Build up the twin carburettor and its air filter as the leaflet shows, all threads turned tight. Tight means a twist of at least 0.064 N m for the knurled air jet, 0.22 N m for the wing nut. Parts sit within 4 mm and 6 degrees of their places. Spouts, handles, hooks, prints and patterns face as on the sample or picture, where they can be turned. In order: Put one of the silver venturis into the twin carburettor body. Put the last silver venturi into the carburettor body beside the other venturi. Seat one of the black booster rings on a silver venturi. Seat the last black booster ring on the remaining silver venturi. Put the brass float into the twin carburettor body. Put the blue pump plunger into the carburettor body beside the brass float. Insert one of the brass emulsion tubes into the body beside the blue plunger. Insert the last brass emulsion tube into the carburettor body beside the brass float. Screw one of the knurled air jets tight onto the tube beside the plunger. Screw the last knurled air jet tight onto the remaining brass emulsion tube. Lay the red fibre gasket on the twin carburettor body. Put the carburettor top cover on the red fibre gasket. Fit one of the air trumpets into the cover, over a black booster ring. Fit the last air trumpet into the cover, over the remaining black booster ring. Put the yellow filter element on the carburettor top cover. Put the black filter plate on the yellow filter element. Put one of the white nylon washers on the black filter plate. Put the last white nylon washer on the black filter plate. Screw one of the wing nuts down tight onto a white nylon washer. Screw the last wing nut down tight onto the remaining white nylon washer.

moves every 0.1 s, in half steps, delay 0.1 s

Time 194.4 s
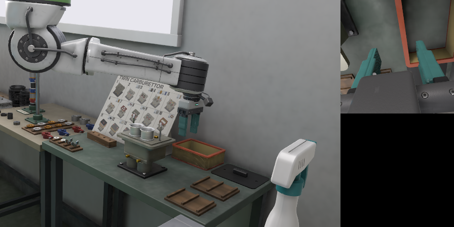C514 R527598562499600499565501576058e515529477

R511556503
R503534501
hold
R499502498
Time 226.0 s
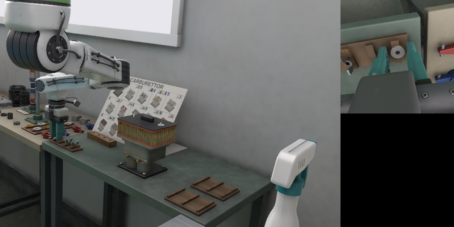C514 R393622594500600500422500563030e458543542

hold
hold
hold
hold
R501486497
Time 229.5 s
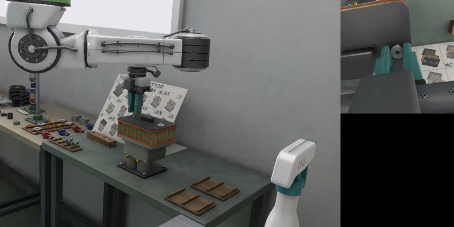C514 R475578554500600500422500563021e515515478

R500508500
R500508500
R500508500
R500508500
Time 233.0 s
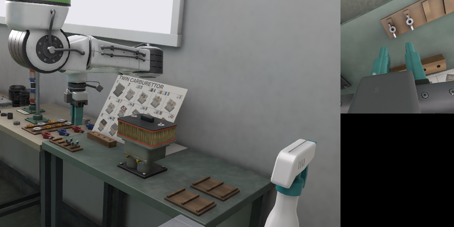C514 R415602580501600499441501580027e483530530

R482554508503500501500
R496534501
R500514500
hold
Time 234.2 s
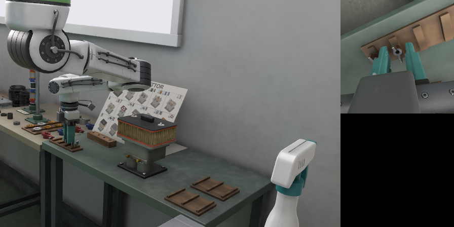C514 R409621582500600500441500581027e476541533

hold
R500500500
R500500500
hold
hold
R500500500500500500481
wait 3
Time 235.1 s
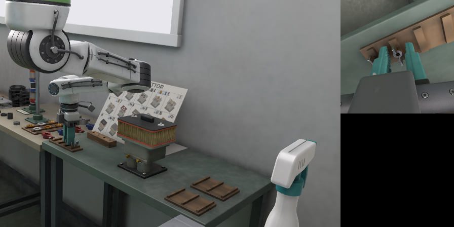C514 R409622582500600500441500581027e476542532

hold
hold
hold
hold
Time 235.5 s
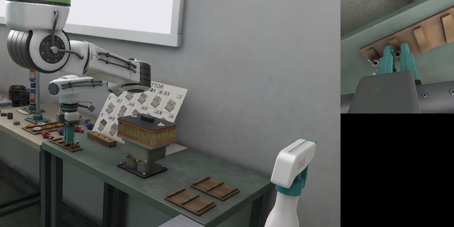C514 R409622582500600500441500581013e476542532

R502484499
R508458498
R524436490500502500500
R548426481500506500500
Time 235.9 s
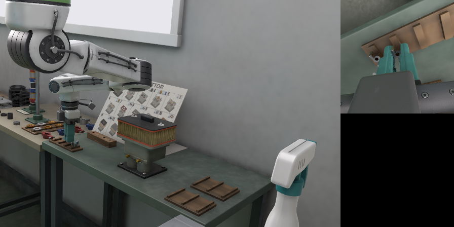C514 R410616581500600500441500581013e479538531

R569426472500512500500e563450459
R578432469497520499500
R582434466498528501500
R583436463500532500500
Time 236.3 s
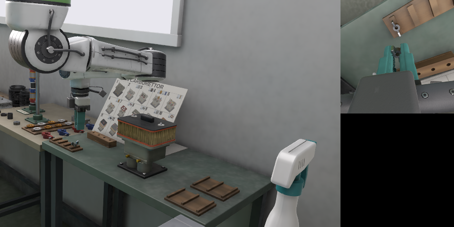C514 R422603577500600501448500586013e489531524

R583436463500534500500
R580436462497538499500e554458431
R580436460497542499500e547456431
R580436460500542500500e544458427
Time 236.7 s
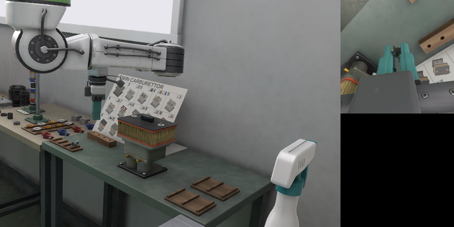C514 R440589569500600500471500596013e502523510

R580438460500544500500
R581438458498544501500
R584446455498546501500e532466415
R587458450500548500500e528466407
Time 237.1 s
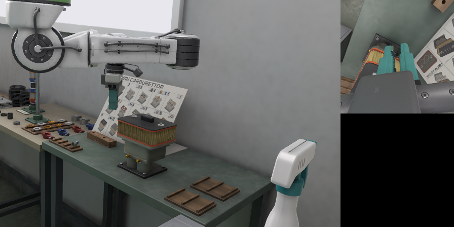C514 R457576560500600500503500600013e511515493

R590470447500546500500
R591480444498544501500
R591486444498542501500
R590494440499536498500e507494410
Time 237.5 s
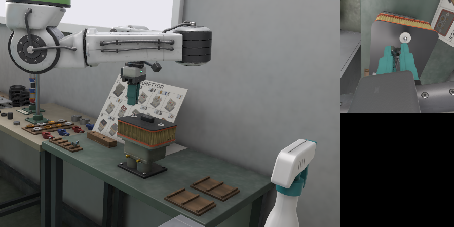C514 R478569548499600500540500592013e517510468

R590504440499526498500e503498411
R586516441499516498500e500508414
R567530452
R539540471500502500500
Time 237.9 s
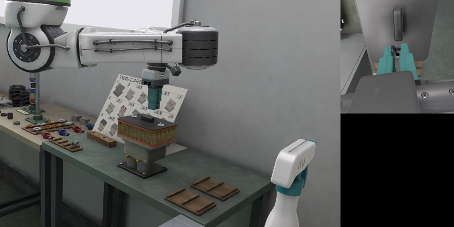C514 R495570537500600500554500584013e517511454

R515536489
R505520496
R500506500
R500502500
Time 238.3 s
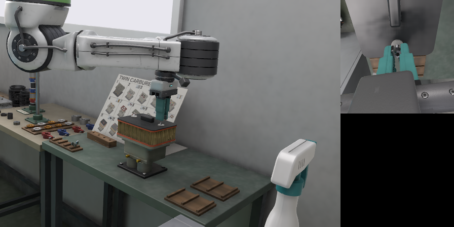C514 R500577533500600500555500583013e517516448

hold
hold
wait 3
R498502501500502500500
R498508501
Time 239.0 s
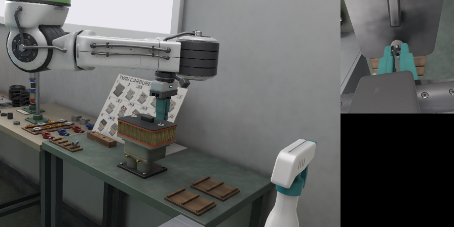C514 R500577533500600500555500583013e517516448

R498510501500502500500
R500508500
R499508498
R499508498
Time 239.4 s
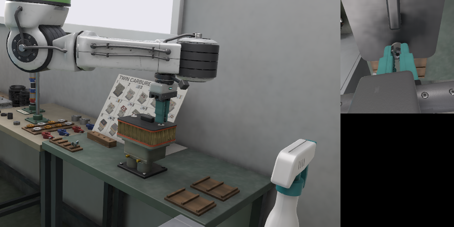C514 R500579533500600500556500583013e517517449

hold
hold
R500502500500542500500e500498500
R500502500500584500500
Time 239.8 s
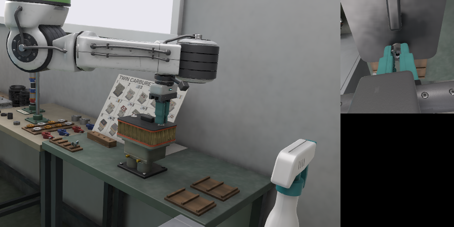C514 R500579533500600500559500581013e517517448

R500502500500604500500
R500502500500606500500e500502500
R500502500500606500500
R500502500500604500500
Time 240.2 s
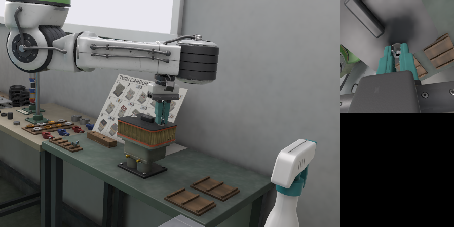C514 R500579533500600500595500530013e517518448

R500502500500604500500e501504502
R500502500500606500500
R500502500500606500500e501500502
R500502500500604500500
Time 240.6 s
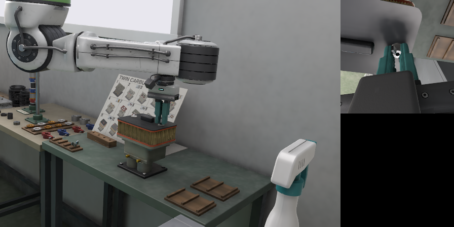C514 R500580533500600500590500456013e517518448

R500502500500604500500
R500502500500606500500e500506500
R500502500500606500500
R500502500500604500500e500502500
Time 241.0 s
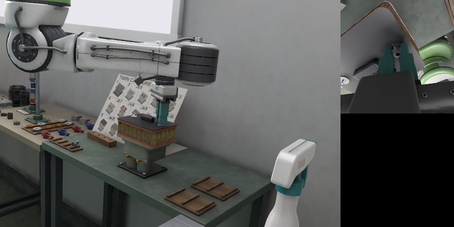C514 R500580533500600500535500406013e517519448

R500502500500604500500
R500502500500598500500e500502500
R500502500500564500500
hold
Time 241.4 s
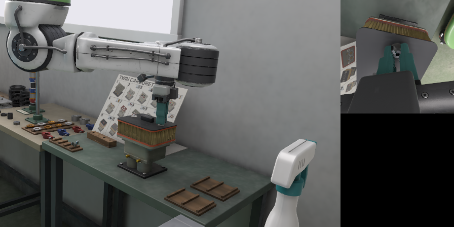C514 R500580533500600500463500407013e517519448

hold
hold
R500500500
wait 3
R500500500500500500528
hold
hold
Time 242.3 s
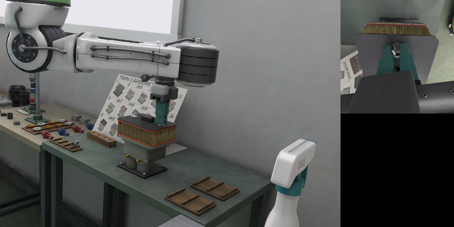C514 R500580533500600500453500412013e517519448

hold
hold
hold
R500500500500482500500
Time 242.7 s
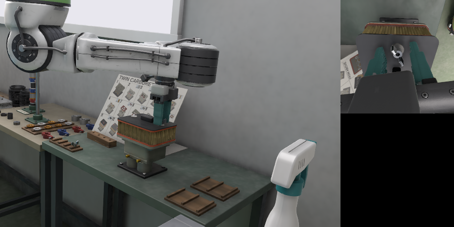C514 R500580533500600500453500412041e517519448

R500500500500440500500
R500500500500404500500e500500500
R500500500500388500500
R500500500500386500500e501492502
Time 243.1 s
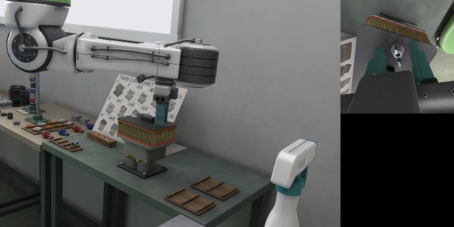C514 R500580533500600500500500400041e517520448

R500500500500386500500
R499498498500386500500
R500500500500386500500e501494502
R500500500500386500500
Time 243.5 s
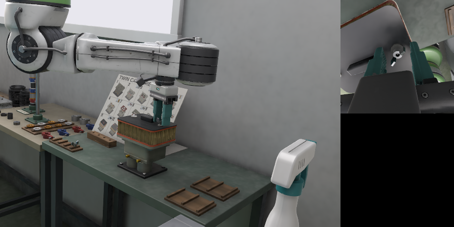C514 R500580533500600500574500433041e517519448

R500500500500386500500
R497500499500386500500e502500499
R498500501500384500500
R500500500500384500500e500494500
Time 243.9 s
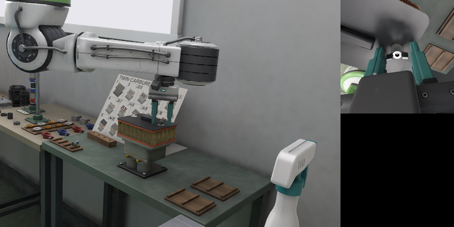C514 R500580533500600500600500499041e517518448

R500500500500386500500
R500498500500386500500
R500498500500386500500e500498500
R500498500500386500500
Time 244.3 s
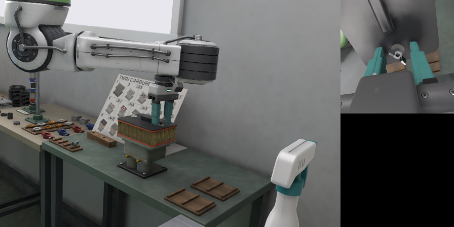C514 R500580533500600500568500573041e517518448

R500500500500386500500e500492500
R500500500500386500500
R500498500500386500500
R500498500500384500500e501496496
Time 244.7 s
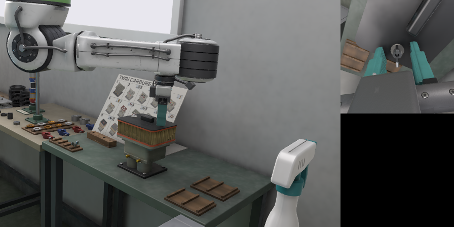C514 R500580533500600500492500600041e517517449

R500500500500384500500
R499500498500386500500
R500500500502386499500e499498498
R500498500502402499500
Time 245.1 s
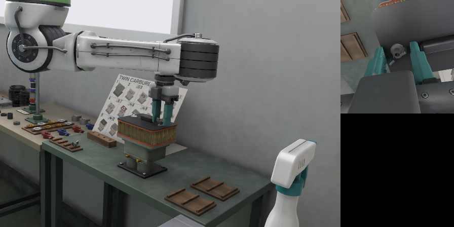C514 R500580533500600500421500561041e517517449

R500498500500446500500
hold
R500500500500498500500
hold
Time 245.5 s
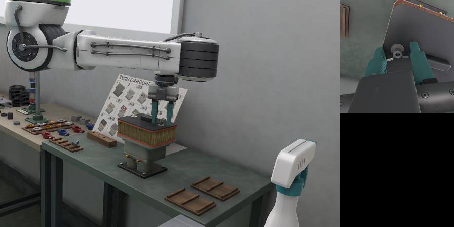C514 R500580533500600500402500520041e517516449

hold
R500500500500500500486
hold
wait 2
R500498500
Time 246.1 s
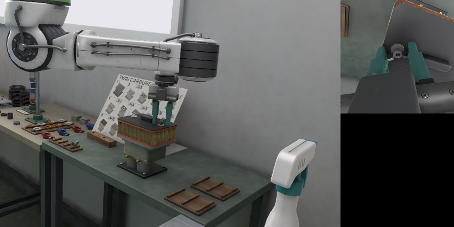C514 R500580533500600500402500520034e517517448

hold
R500498500500504500500
R500498500500536500490
R500498500500576500500e500496500
R500498500500598500500
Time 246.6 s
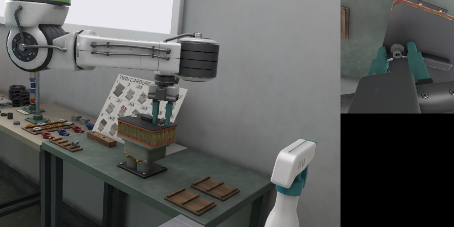C514 R500580533500600500404500529033e517517448

R500498500500604500500
R500498500500606500500e500500500
R500498500500606500500
R500498500500606500500
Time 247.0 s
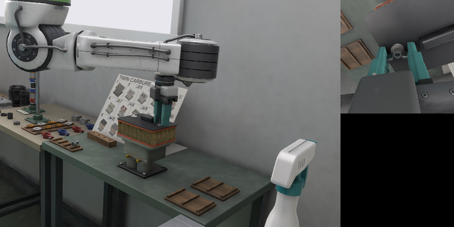C514 R500580533500600500449500586033e517517448

R500498500500606500500e500500500
R500498500500606500500
R500498500500606500500
R498498501500606500500e500498500
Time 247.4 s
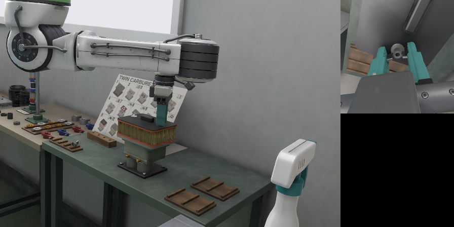C514 R500580533500600500533500595033e517518448

R498498501500606500500
R498498501500606500500
R500498500500606500500
R500498500500606500500e501502502
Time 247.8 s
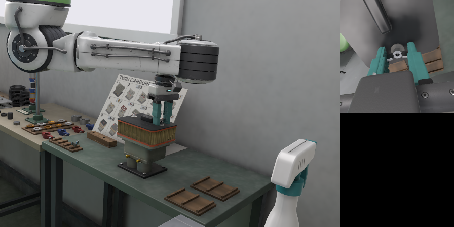C514 R500580533500600500584500553033e517518448

R501498502500606500500
R501498502500606500500e502496499
R501498502502606499500
R501498502502606499500
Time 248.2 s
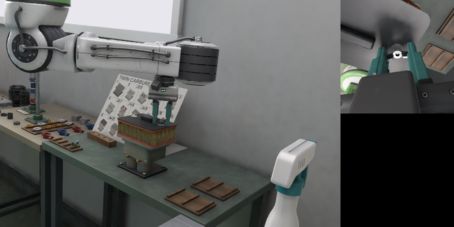C514 R500580533500600499596500470033e517518448

R501498502500606500500e501500502
R501498502500606500500
R501498502502606499500
R501498502502606499500
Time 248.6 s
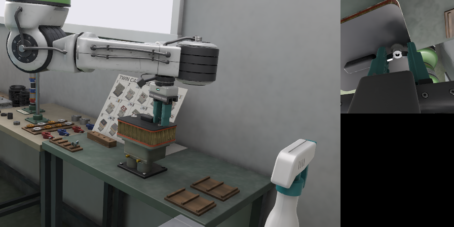C514 R500580533500600499548500412033e517519448

R503498501500606500500e500502500
R502498499500606500500
R502498499500602500500e500496500
R502498499499570498500
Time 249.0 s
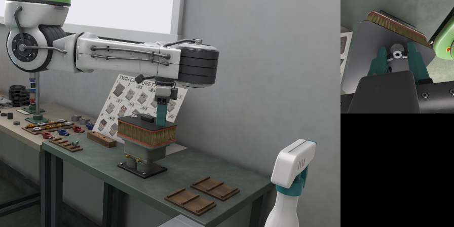C514 R500580533499600500474500404033e517520448

R502498499499532498500
hold
hold
R500498500500498500510
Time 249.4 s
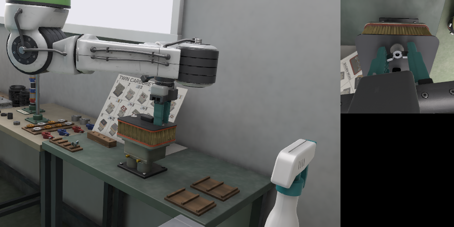C514 R500580533500600500452500412033e517520448

R502498499500498500507
hold
hold
hold
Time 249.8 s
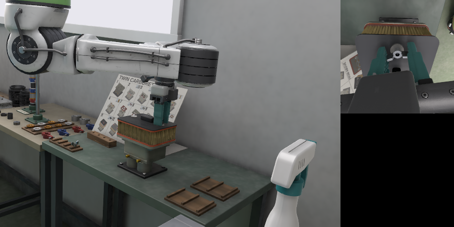C514 R500580533499600500453500412033e517520448

hold
R498500501500498500500
R498500501500464500500
R498500501500420500500
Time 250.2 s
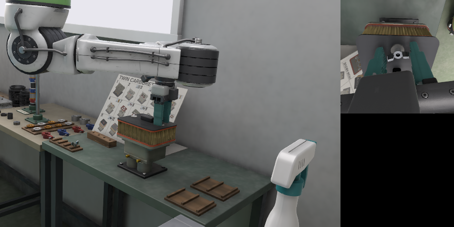C514 R500580533500600500456500410040e517520448

R500500500500394500500e500496500
R500500500500390500500
R499500498500390500500
R499500498500388500500e500496500
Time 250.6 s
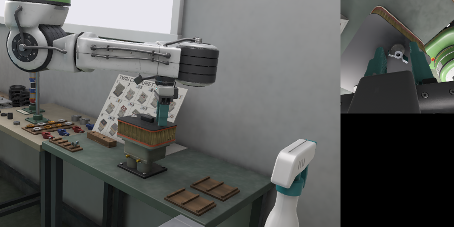C514 R500580533500600500528500404040e517519449

R500498500500388500500
R500498500500388500500
R500500500500388500500e500494500
R499500498500388500500
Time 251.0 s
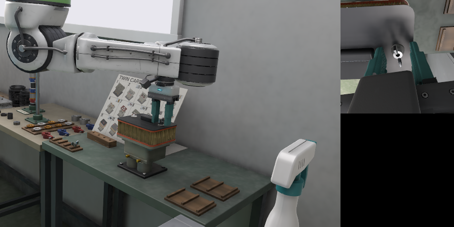C514 R500580533500600500589500455040e517519449

R500500500500388500500
R500500500500388500500e502498499
R500498500500388500500
R500498500500390500500e500496500
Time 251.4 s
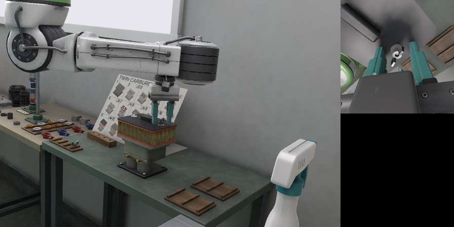C514 R500580533500600500594500534040e517518449

R500500500500390500500
R500500500500388500500e500494500
R500500500500388500500
R500498500500388500500
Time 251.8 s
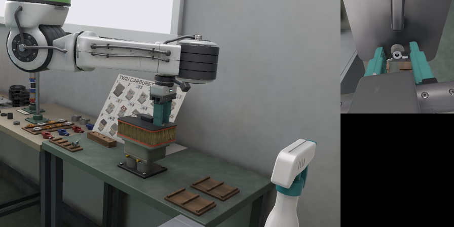C514 R500580533500600500540500591040e517518449

R499498498500388500500e499498498
R499498498500388500500
R500498500500388500500e500494500
R501500502500392500500
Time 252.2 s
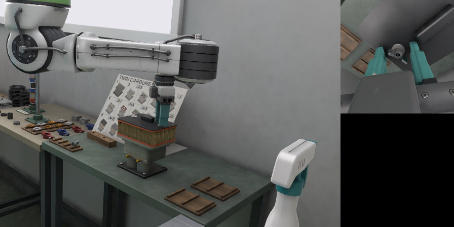C514 R500580533500600500461500592040e517517448

R500500500500426500500
R500500500500468500500
hold
hold
